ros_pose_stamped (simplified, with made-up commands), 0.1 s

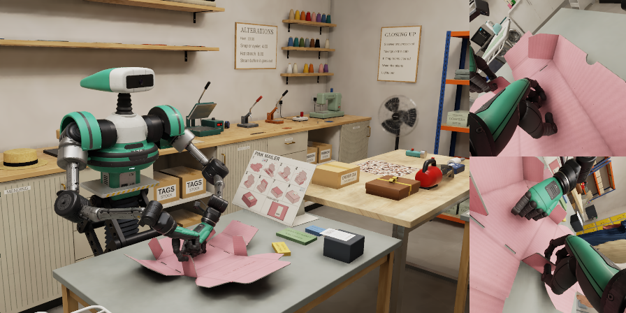R 563 -109 62, 33 4 -94, 2 100 4, 0, tips 17 36 106, 23 51 108, 7 44 63, -10 41 57, -22 40 51. L 442 13 -4, 0 0 -100, 2 100 0, 17, tips 16 -24 104, 18 -68 105, 7 -44 73, -10 -41 65, -21 -39 59. Base. Camera 1655 -1031 726, -68 70 -21, 72 70 1
right_pose: {position: {x: 0.5631, y: -0.1086, z: 0.0625}, orientation: {x: 0.012, y: 0.985, z: 0.020, w: 0.169}}
right_gripper: {position: 0.0000}
right_thumb: {thumb_x: 0.0169, thumb_y: 0.0363, thumb_z: 0.1060}
right_index: {index_x: 0.0227, index_y: 0.0507, index_z: 0.1080}
right_middle: {middle_x: 0.0068, middle_y: 0.0441, middle_z: 0.0629}
right_ring: {ring_x: -0.0098, ring_y: 0.0411, ring_z: 0.0570}
right_little: {little_x: -0.0216, little_y: 0.0404, little_z: 0.0513}
left_pose: {position: {x: 0.4420, y: 0.0131, z: -0.0042}, orientation: {x: 0.008, y: 1.000, z: 0.000, w: 0.002}}
left_gripper: {position: 0.0168}
left_thumb: {thumb_x: 0.0161, thumb_y: -0.0243, thumb_z: 0.1038}
left_index: {index_x: 0.0177, index_y: -0.0683, index_z: 0.1047}
left_middle: {middle_x: 0.0066, middle_y: -0.0439, middle_z: 0.0732}
left_ring: {ring_x: -0.0099, ring_y: -0.0407, ring_z: 0.0650}
left_little: {little_x: -0.0210, little_y: -0.0388, little_z: 0.0588}
base: {forward: 0.0000, left: 0.0000, turn_left: 0.000}

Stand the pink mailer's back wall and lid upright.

right_pose: {position: {x: 0.5429, y: -0.1083, z: 0.0658}, orientation: {x: 0.011, y: 0.974, z: 0.021, w: 0.224}}
right_thumb: {thumb_x: 0.0187, thumb_y: 0.0434, thumb_z: 0.1026}
right_index: {index_x: 0.0207, index_y: 0.0427, index_z: 0.1020}
right_middle: {middle_x: 0.0068, middle_y: 0.0451, middle_z: 0.0622}
right_ring: {ring_x: -0.0098, ring_y: 0.0421, ring_z: 0.0561}
right_little: {little_x: -0.0212, little_y: 0.0404, little_z: 0.0511}
left_pose: {position: {x: 0.4409, y: 0.0150, z: -0.0156}, orientation: {x: 0.008, y: 1.000, z: 0.002, w: -0.001}}
left_gripper: {position: 0.0212}
left_thumb: {thumb_x: 0.0163, thumb_y: -0.0220, thumb_z: 0.1058}
left_index: {index_x: 0.0168, index_y: -0.0726, index_z: 0.1075}
left_middle: {middle_x: 0.0066, middle_y: -0.0439, middle_z: 0.0724}
left_ring: {ring_x: -0.0100, ring_y: -0.0407, ring_z: 0.0641}
left_little: {little_x: -0.0207, little_y: -0.0387, little_z: 0.0588}
base: {forward: -0.0002, left: 0.0000, turn_left: 0.000}
